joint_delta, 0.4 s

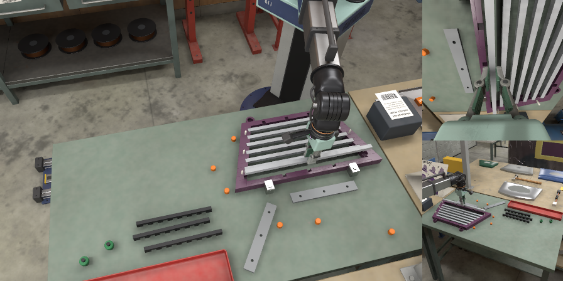R joints -41 88 111 109 0 -88 73, 566 443 74, 0 0 -100, -54 -84 0, 11. Torso joints 680. Base. Camera 1166 628 965, -40 -40 -82, -70 71 -1

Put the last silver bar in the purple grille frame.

R500488500500501512500489 B500500500
